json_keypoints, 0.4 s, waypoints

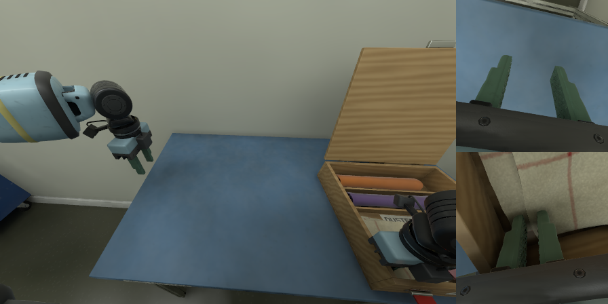R 326 -343 24, -1 -11 -99, 0 -99 11, 13. L 515 297 99, -1 0 -100, 100 0 -1, 44. Base. Head 5 42. Camera 207 7 448, 74 6 -67, 9 -100 0
{"right": {"points": [326.6, -330.0, 143.6, 325.9, -326.5, 22.5, 325.9, -359.7, 26.1]}, "left": {"points": [515.6, 296.6, 219.2, 546.8, 296.5, 98.9, 482.4, 296.5, 99.5]}, "base": [0.0, 0.0, 0.000], "head": [0.086, 0.732]}

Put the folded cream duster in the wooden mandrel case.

{"right": {"points": [327.7, -333.1, 158.6, 326.1, -329.4, 37.7, 326.2, -359.5, 40.6]}, "left": {"points": [516.3, 296.5, 218.8, 547.5, 296.7, 98.5, 483.0, 296.1, 99.1]}, "base": [-0.3, -0.2, 0.000], "head": [0.084, 0.732]}
